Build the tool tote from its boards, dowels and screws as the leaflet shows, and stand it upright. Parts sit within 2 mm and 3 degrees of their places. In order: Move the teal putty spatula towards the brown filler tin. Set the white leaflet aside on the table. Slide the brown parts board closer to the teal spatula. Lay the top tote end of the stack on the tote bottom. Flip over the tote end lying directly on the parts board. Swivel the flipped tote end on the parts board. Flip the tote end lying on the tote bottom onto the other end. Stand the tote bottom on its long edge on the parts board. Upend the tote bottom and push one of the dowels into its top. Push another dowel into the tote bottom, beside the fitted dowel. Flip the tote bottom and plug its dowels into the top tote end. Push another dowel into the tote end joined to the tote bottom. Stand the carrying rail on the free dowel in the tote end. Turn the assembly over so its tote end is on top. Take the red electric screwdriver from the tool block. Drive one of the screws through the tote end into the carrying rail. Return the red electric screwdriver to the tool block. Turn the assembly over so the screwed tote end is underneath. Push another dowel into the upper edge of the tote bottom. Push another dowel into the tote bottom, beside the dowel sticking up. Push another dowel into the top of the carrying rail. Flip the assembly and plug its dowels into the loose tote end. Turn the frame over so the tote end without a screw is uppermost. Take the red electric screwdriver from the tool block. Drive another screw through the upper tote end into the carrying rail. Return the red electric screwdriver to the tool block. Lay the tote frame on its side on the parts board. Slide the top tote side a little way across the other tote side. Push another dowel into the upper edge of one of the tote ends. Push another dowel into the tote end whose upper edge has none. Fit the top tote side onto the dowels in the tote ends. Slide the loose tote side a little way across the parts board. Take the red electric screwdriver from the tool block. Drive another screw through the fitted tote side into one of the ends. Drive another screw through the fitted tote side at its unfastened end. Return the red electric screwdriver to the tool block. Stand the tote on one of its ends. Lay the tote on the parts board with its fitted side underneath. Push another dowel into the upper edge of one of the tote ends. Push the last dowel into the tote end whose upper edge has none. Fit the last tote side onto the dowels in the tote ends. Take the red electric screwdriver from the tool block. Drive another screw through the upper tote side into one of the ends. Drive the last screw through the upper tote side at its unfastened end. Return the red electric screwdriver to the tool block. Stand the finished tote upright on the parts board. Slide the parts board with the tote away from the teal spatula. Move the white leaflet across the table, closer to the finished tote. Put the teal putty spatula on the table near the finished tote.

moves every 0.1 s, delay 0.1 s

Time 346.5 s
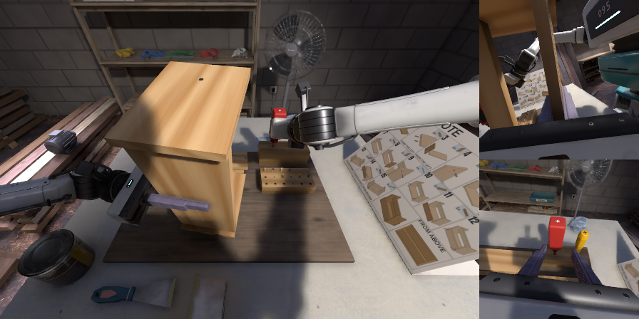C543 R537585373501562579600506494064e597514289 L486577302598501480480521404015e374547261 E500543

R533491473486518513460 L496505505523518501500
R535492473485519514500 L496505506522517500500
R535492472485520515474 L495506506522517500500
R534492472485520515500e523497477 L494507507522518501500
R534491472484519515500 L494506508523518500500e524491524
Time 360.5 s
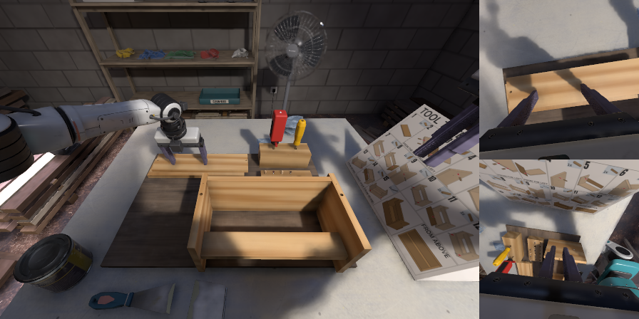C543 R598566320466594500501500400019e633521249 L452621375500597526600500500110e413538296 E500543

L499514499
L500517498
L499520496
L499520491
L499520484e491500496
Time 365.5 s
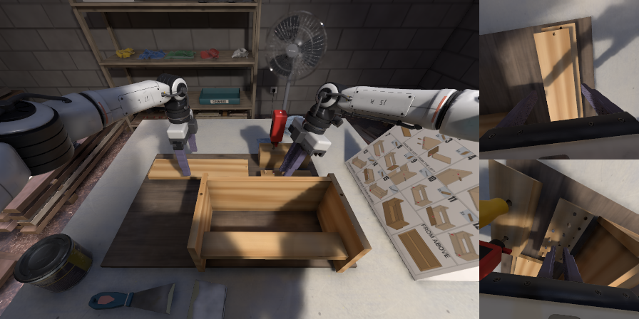C543 R537612352470595492526500403019e594531294 L456615369500600500500500600115e427537300 E500543

R500514501 L501524500
R500513500 L500519500
R500509500 L500512500
R500504500
R500502500 L500502500
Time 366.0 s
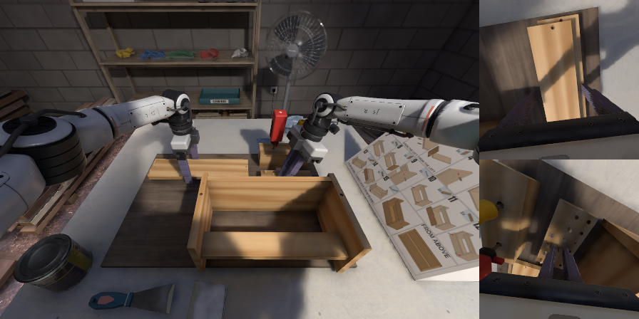C543 R537619353470595492526500403019e593534295 L456625369500600500500500600115e429543300 E500543

hold
R500500500500500500482 L500500500500500500460
L500500500500500500460
L500500500500500500460
hold
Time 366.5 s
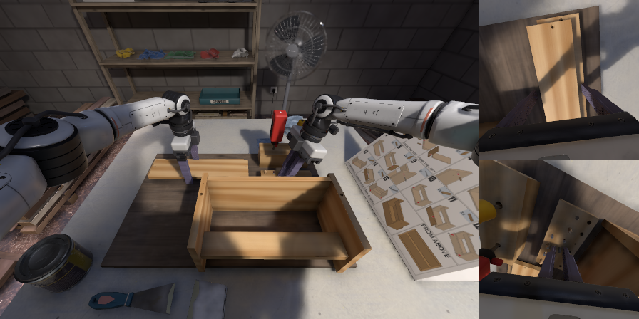C543 R537619353470595492526500403019e593535295 L456625369500600500500500600108e429543300 E500543

L500500500500500500460
L500500500500500500490
L500500500500500500490
R500496500 L500500500500500500490
R500493500
R500489500
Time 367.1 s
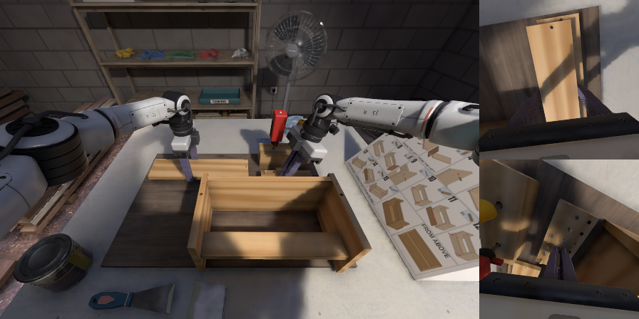C543 R537618353470595492526500403006e593534295 L456625369500600500500500600090e429543300 E500543

R500487500
R500491500
hold
hold
R500497500
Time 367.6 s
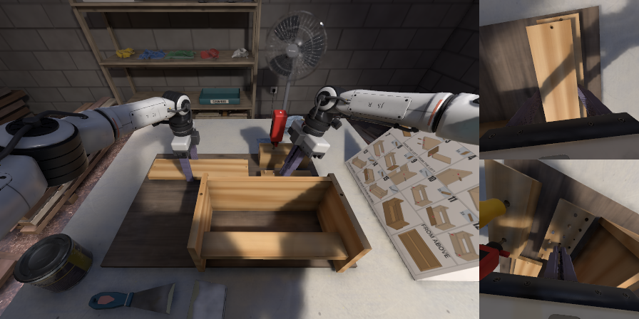C543 R537614353470595492526500403006e593532294 L456625369500600500500500600090e429543300 E500543

R500493500
R499486499500499500500
R498479498501496499500
R495474495502491497500
R492470491502486495500
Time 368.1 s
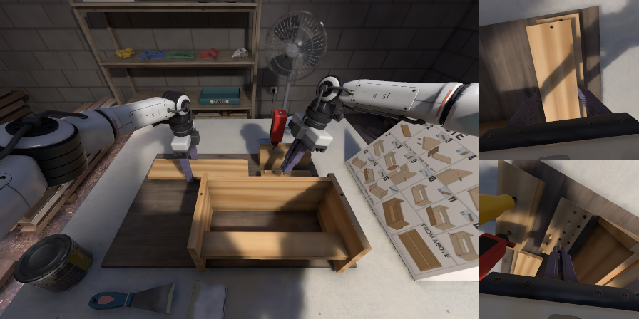C543 R537606352472596492530501405006e594529294 L456625369500600500500500600090e429543300 E500543

R489466488503480492500
R486463486505475491500
R485462485505474491500
R485461484505474491500e482471498
R485461485505473491500e481471496
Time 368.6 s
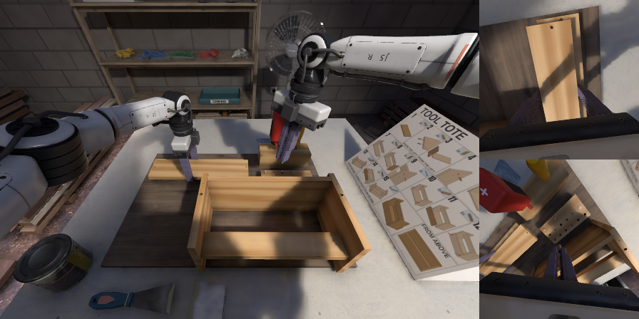C543 R530587345490599492567501426006e587517294 L456625369500600500500500600090e429543300 E500543

R485461486505473491500
R485461486505473491500
R484461486505473490500
R484461487505474490500
R484460487505474491500
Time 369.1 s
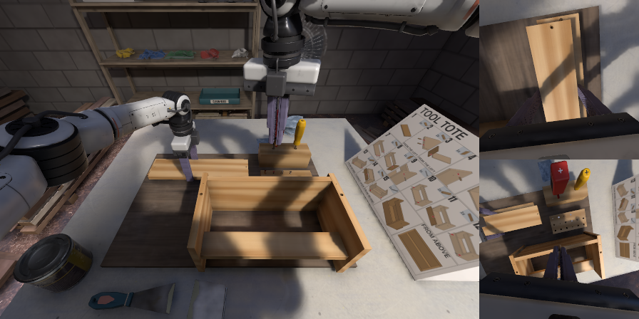C543 R521565337510599503595491469006e577502291 L456625369500600500500500600090e429543300 E500543

R484460487505473491500
R484461487505473491500
R483463488505474491500
R483465489505474491500
R483473490503473492500
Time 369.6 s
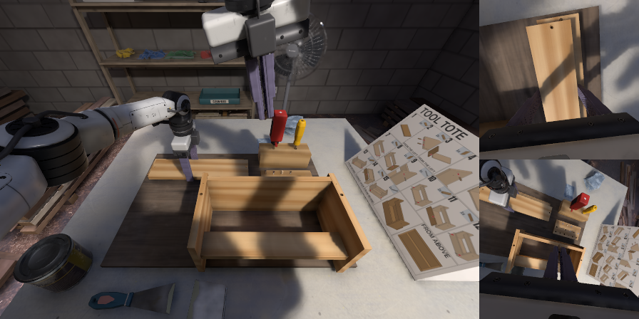C543 R512543330521595521595475518006e567490285 L456625369500600500500500600090e429543300 E500543

R484482490501473492500
R485492493499473492500
R484501494498473492500
R485511495496473493500
R486517496495473493500e495505505
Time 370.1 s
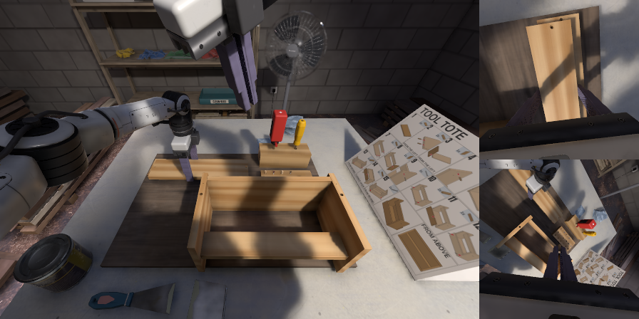C543 R503537325521592533569462562006e561486282 L456625369500600500500500600090e429543300 E500543

R486520496494473492500
R486521495494473492500
R485522496494473493500
R486521496494473493500
R486521496494473492500
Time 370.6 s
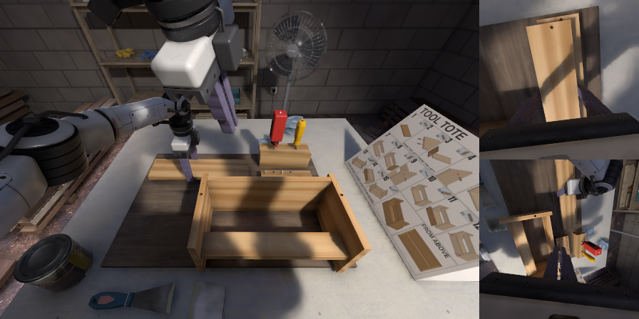C543 R495549323518593532522464591006e557491286 L456625369500600500500500600090e429543300 E500543

R486521496494473492500
R486521496494473492500
R486520496494473493500
R486521496494473493500
R486521495494473492500
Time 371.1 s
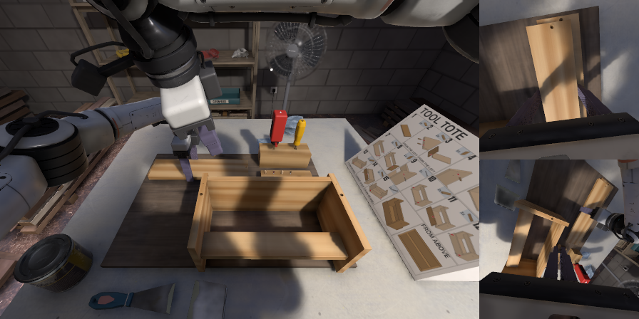C543 R488560321515594530468476592006e552498290 L456625369500600500500500600090e429543300 E500543

R487521496495473492500
R487521496495473492500
R487520496494474493500
R487520496495476493500
R490521496496480494500
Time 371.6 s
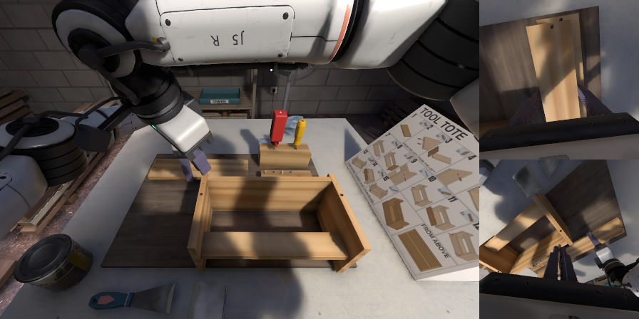C543 R480572318515595528424493565006e546505293 L456625369500600500500500600090e429543300 E500543

R493521498497486496500
R496521499498492498500
R498519499
R500514500500499500500
R500509500
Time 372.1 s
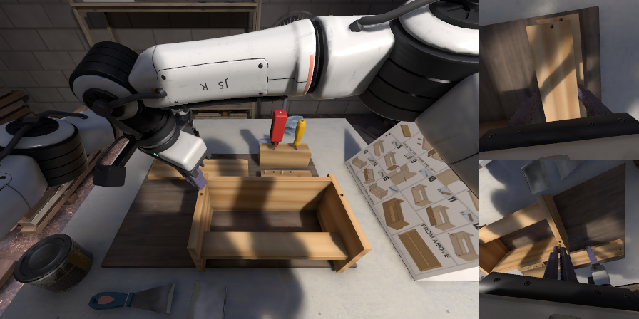C543 R478583317515595527413500550006e542512294 L456625369500600500500500600090e429543300 E500543

hold
R500501500
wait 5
R500501500
hold
R500503500
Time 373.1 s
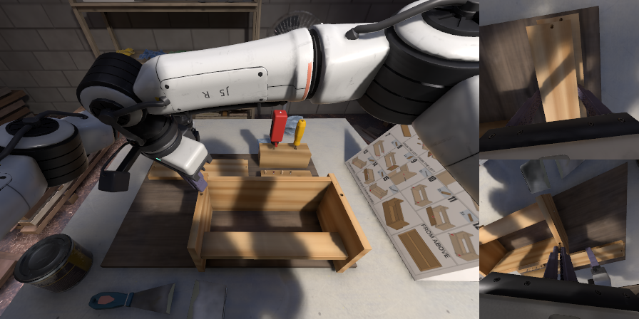C543 R477585317515595527413500550006e542513295 L456625369500600500500500600090e429543300 E500543

R500505500
R500506501
R500506501
R500506500
R500505500
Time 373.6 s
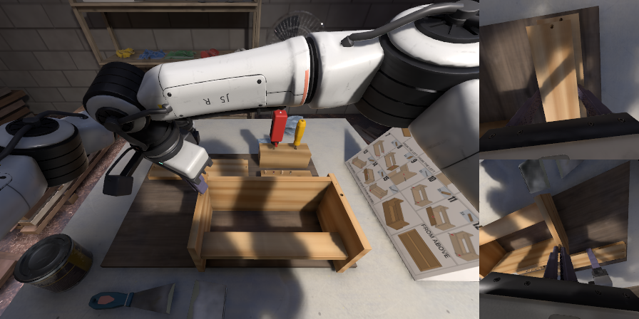C543 R477587318515595527413500550006e542514295 L456625369500600500500500600090e429543300 E500543

hold
R500504500
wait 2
R500501500500500500516
R500500500
hold
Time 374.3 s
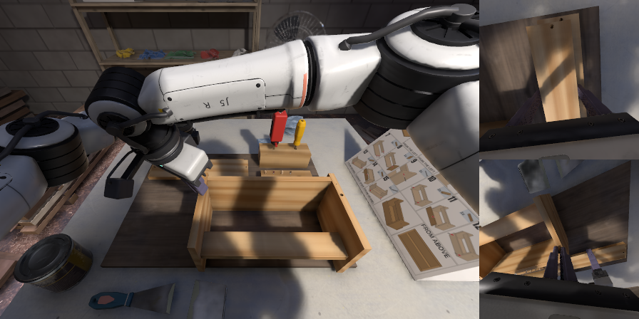C543 R477588317515595527413500550006e542514295 L456625369500600500500500600090e429543300 E500543

R500499500500501500500
R500499500500505502500
R500498499500509504500
R501497499501516507500
R500496499502523510500
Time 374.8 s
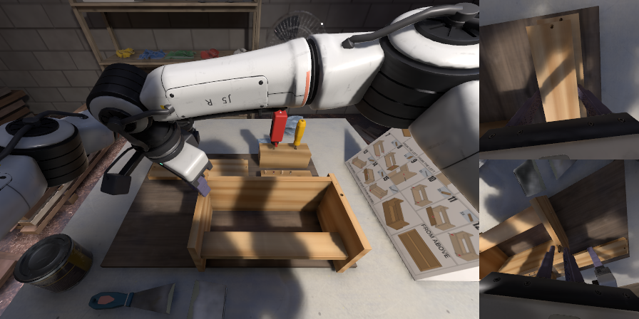C543 R477587317514596526419496558022e542514295 L456625369500600500500500600090e429543300 E500543

R500496499502526511500
R500495499501526511500e509494500
R501495499501526511500
R501495498502527511500
R500497496502527511500
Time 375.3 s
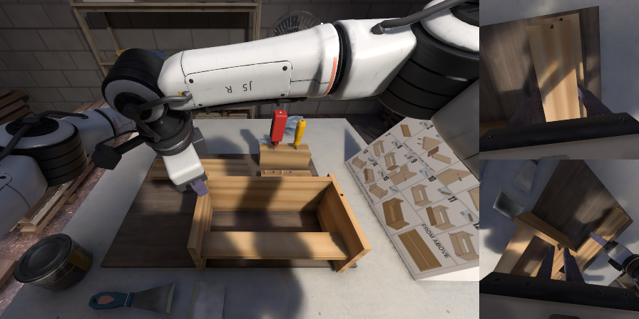C543 R478585317506597524459480589022e548512296 L456625369500600500500500600090e429543300 E500543

R499500493502525510500
R499503491501521509500
R500506491501515506500
R500508495500508503500
R500508499
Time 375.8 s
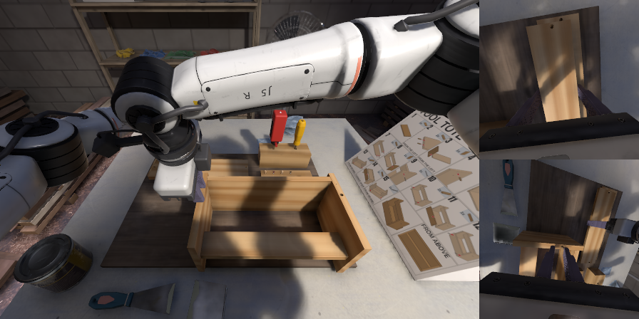C543 R477586313500597526499474597022e552511296 L456625369500600500500500600090e429543300 E500543

R500509500
R500512500
R500513500
R500515500
R500516500
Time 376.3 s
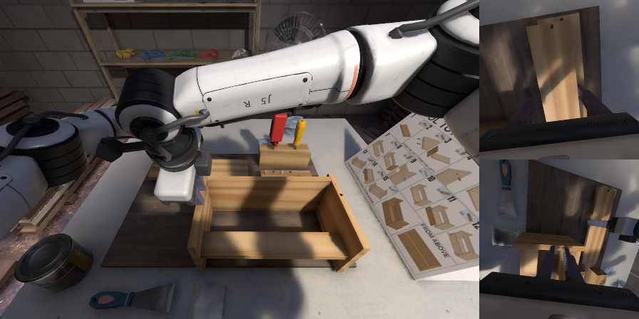C543 R477588313500596527501473596023e551512297 L456625369500600500500500600090e429543300 E500543

R500516500
R502516500
R502517500
R502518500
R502518501
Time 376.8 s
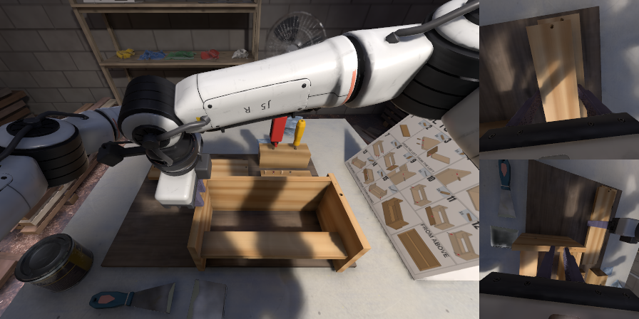C542 R477590313499596528501472596023e551512297 L456625369500600500500500600090e429544300 E500543

R502519501
R502521499
R502522499
R502522499
R503520500
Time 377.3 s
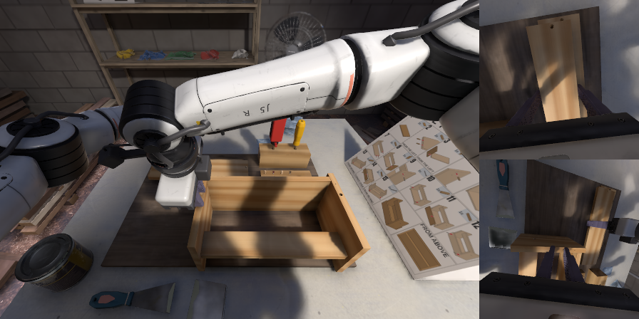C542 R477590313499596529501471596023e551513298 L456625369500600500500500600090e429544301 E500543

R503517500
R503511501
R503506501
R503504502
hold
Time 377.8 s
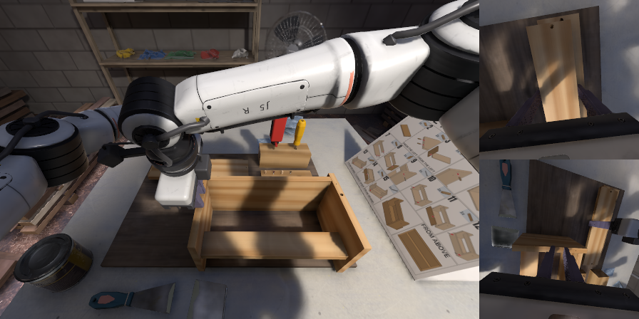C543 R477590312500596526500474596022e551513297 L456625369500600500500500600090e429543300 E500543

hold
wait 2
R502503502
R502500502
R502495502
R501489502
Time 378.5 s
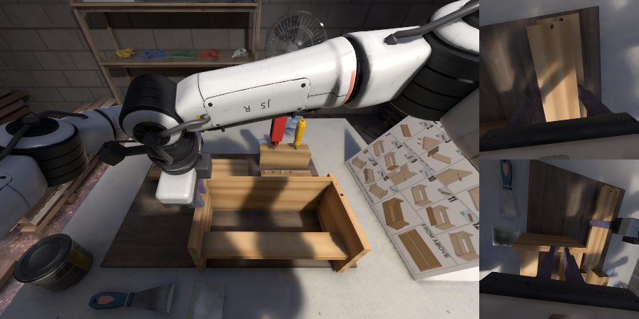C543 R477590313500597526500474597022e552513297 L456625369500600500500500600090e429543300 E500543

R502484503500498499500
R506482506500496498500
R515485513500492495500
R524491522500486492496
R534497532500481489500
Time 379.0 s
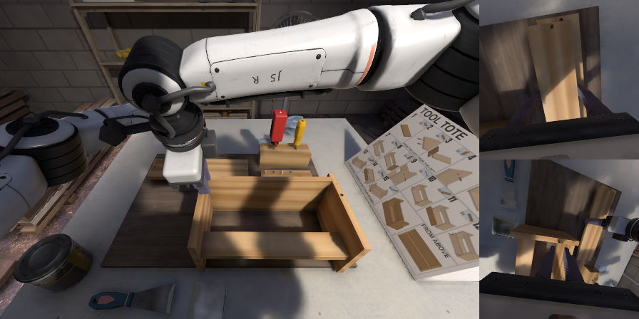C543 R482581317503597526489475596022e554510296 L456625369500600500500500600090e429543300 E500543

R540502538500477486500
R541507540500475486500
R540511540500474487500
R538518539499473489500
R534525537498472490500
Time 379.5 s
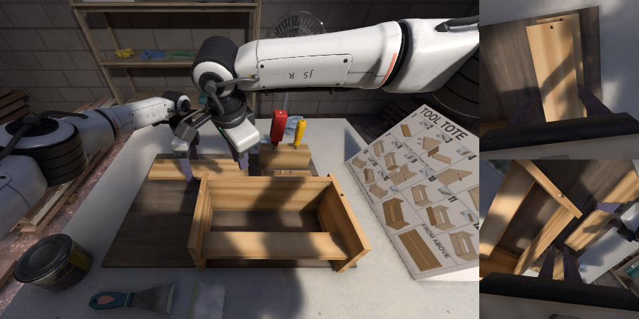C543 R504585338513595529443483580018e565512297 L456625369500600500500500600090e429543300 E500543

R531533535498472492500
R529538533498472493500
R527541531497473494500
R523540528497475496500
R517530520498480497500
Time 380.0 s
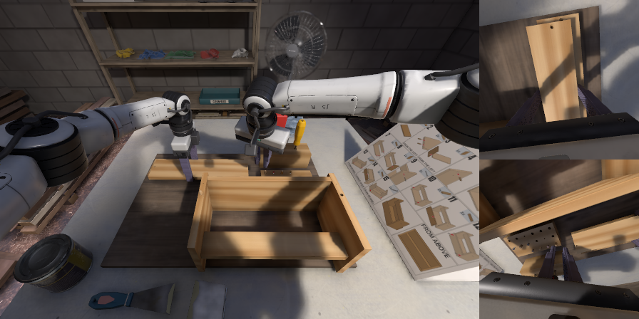C543 R520605357510595530409497541018e575524299 L456625369500600500500500600090e429543300 E500543

R511518513499487498500
R504508506500494499500
R501503501
hold
hold
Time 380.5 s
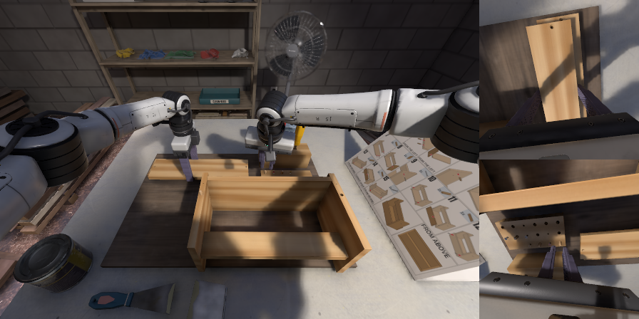C543 R524612362508595530403500525018e578530299 L456625369500600500500500600090e429543300 E500543

hold
hold
hold
R499503500
R499507500
R499512500
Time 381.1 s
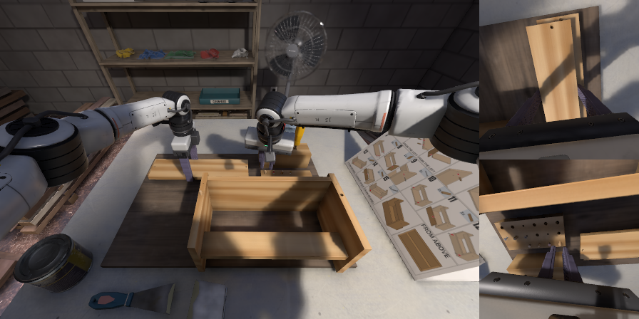C543 R524613362508595530403500526018e578530299 L456625369500600500500500600090e429543300 E500543

R499514500
R500512500
R500509500
R500505500
hold
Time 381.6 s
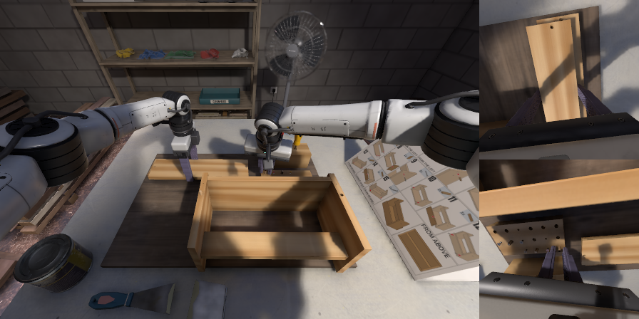C543 R524619362508595530403500526018e577533300 L456625369500600500500500600090e429543300 E500543

hold
R500500500500500500482
hold
hold
hold
hold
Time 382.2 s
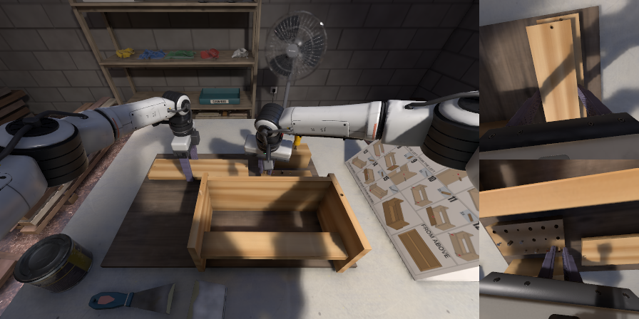C543 R524619362508595530403500526009e577534300 L456625369500600500500500600090e429543300 E500543

hold
R500499500
R500496500
R500493500
R500489500
R500487500
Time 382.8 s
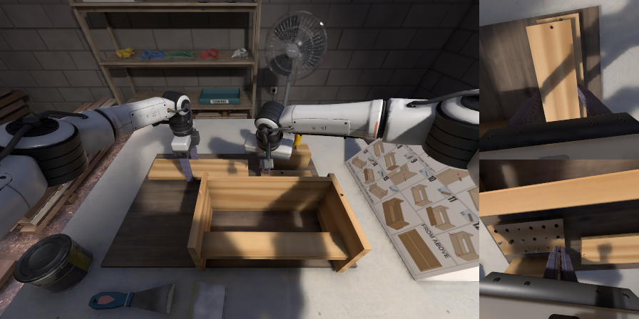C543 R524617362508595530403500526006e577533300 L456625369500600500500500600090e429543300 E500543

R500492500e500492499
hold
hold
hold
R500496500
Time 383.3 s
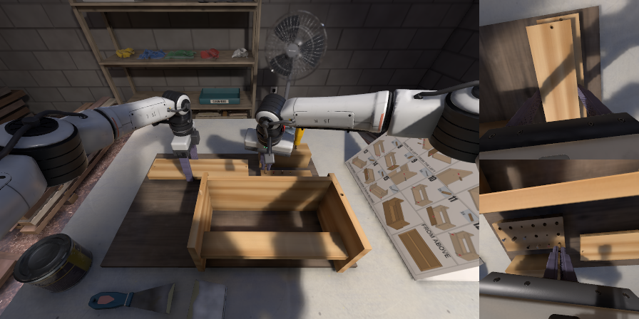C543 R524614362508595530403500526006e577530299 L456625369500600500500500600090e429543300 E500543

R501492499
R503485498
R506478495499500500500
R513471489498500499500
R521467483497500499500
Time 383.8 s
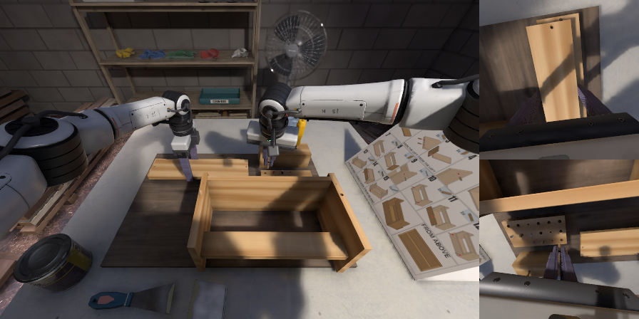C543 R526606360508595529403500526006e580526298 L456625369500600500500500600090e429543300 E500543

R528462476495500499500
R533460470494501498500
R535463467496502498500
R535468465497504498500
R535474462499507499500
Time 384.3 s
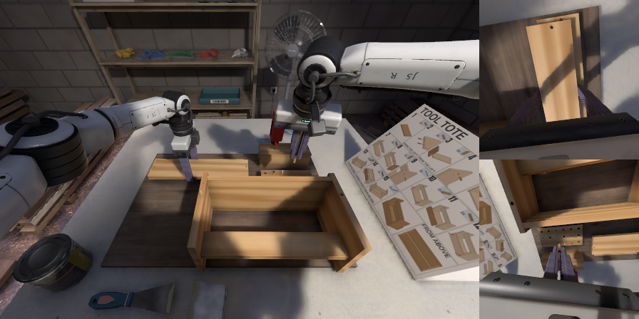C543 R542585345511597524404504527006e596515290 L456625369500600500500500600090e429543300 E500543

R534480460500509500500
R533487458502511500500e534493468
R530493459503512500500
R525500465503511500500
R519507474502508501500
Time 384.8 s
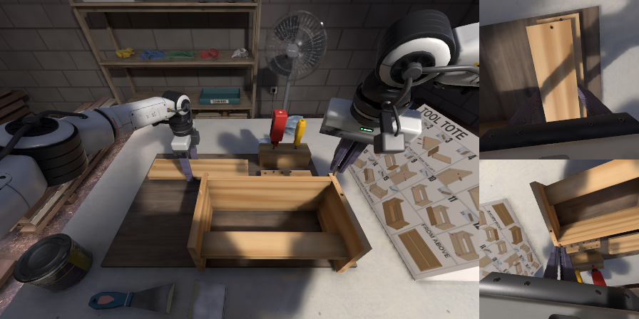C543 R560577323514595526410501544006e615511273 L456625369500600500500500600090e429543300 E500543

R511513485501505500500
R504516494
R501514498
R501510499
R500505500
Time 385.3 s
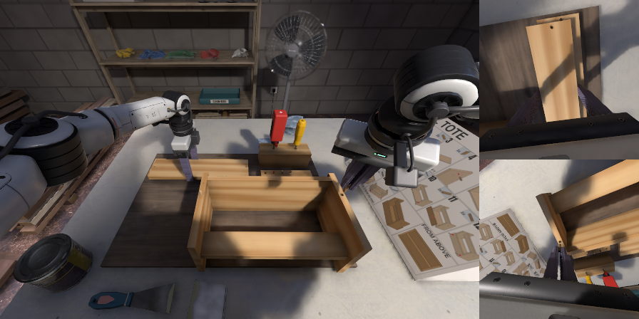C543 R564584318516595526413501550006e621515268 L456625369500600500500500600090e429543300 E500543

hold
hold
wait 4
R500501500
R500502500
R500504500
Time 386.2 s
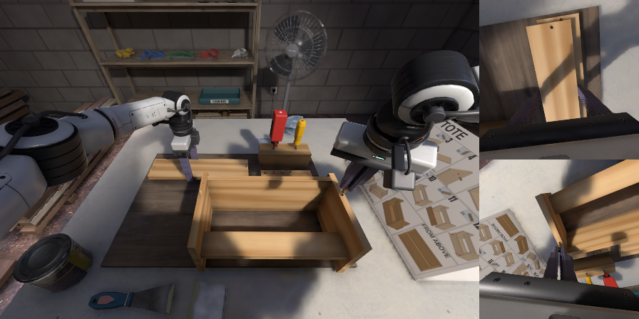C543 R564584318516595527413501550006e621516268 L456625369500600500500500600090e429543300 E500543

R500505500
R500506500
R500506500
R500506500
R500505501
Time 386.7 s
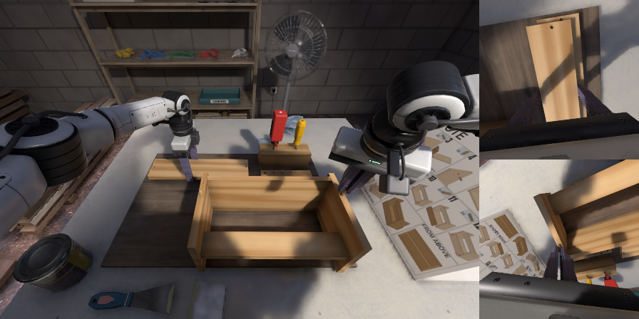C543 R564587318516595526413501550006e621517269 L456625369500600500500500600090e429543300 E500543

hold
hold
hold
hold
R500500501500500500516
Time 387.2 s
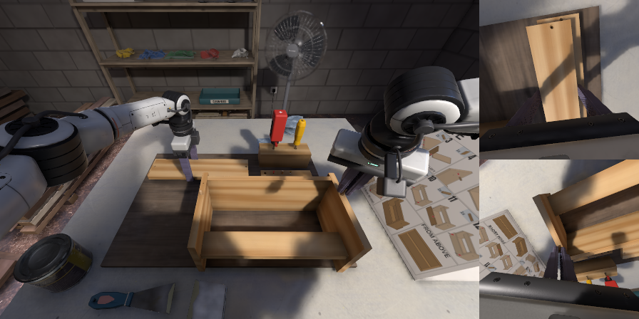C543 R564588318516595526413501550006e621517269 L456625369500600500500500600090e429543300 E500543

R500499501
hold
R500498500501501500500
R500498499499505501500
R501498499496510502500
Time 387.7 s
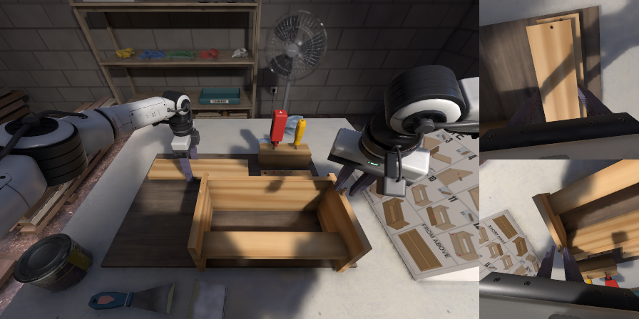C543 R564588318516595526414500551022e621517269 L456625369500600500500500600090e429543300 E500543

R501498500493517503500e491493508
R501497500491523503500
R501496500491527503500
R501496499490528504500
R501496499490527504500
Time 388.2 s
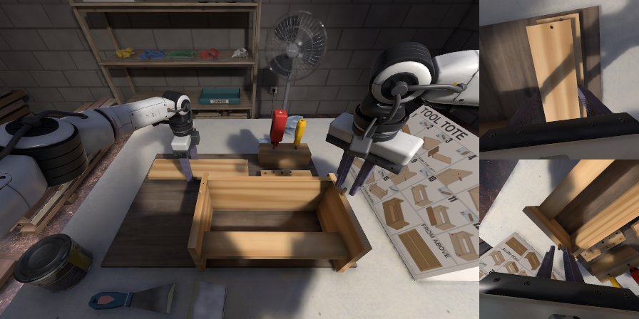C543 R564586318517598505441506580022e617515273 L456625369500600500500500600090e429543300 E500543

R500496500490527504500
R499497501490527504500
R498498503491526504500e494500506
R498501507492523503500
R499505509493519503500
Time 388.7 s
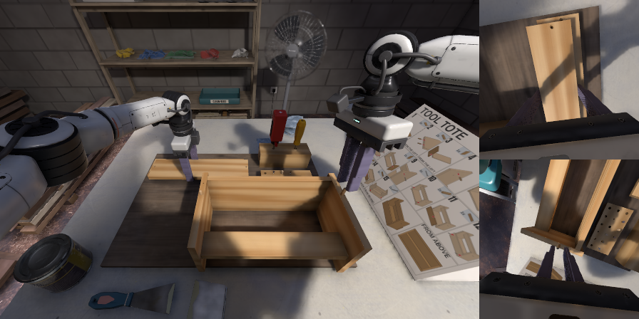C543 R564584318505598480487520597022e613516277 L456625369500600500500500600090e429543300 E500543

R499508506496511502500
R500508502499504500500
R500508500
R500511500
R500513500
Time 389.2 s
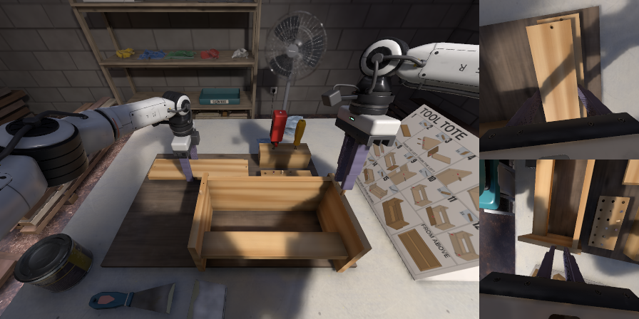C543 R564587321500597474501526597023e611518280 L456625369500600500500500600090e429543300 E500543

R500515500
R500515499
R499515499
R500515498
R500516498
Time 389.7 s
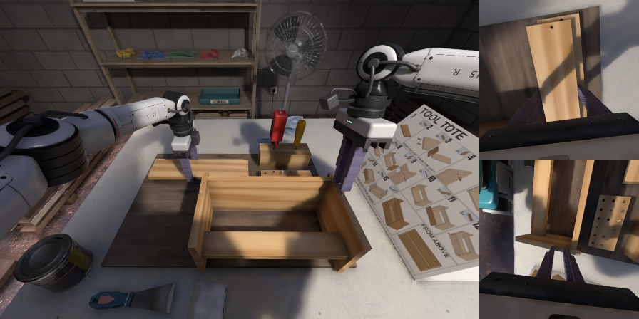C543 R564589321500597474501526596023e611519281 L456625369500600500500500600090e430543300 E500543

R500517498
R500517498
R501518498
R500519498
R501519497
